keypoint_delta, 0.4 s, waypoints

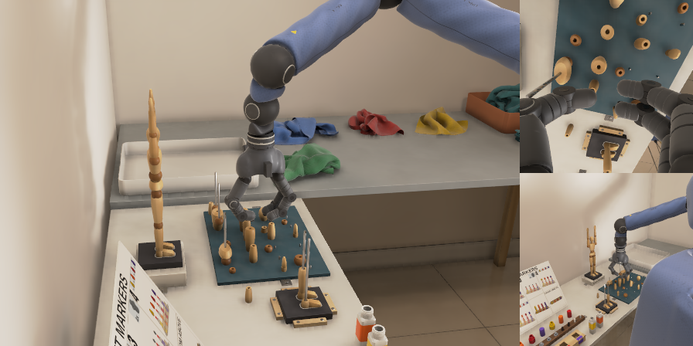R 10 611 1188, 0 100 0, 93 0 38, 23, tips 0 -23 158, 15 22 160, -15 22 160. Camera 709, 1 39 92, 100 -2 0

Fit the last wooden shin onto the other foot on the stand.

R470524565491499506504500494t500500500i500500500m500501500
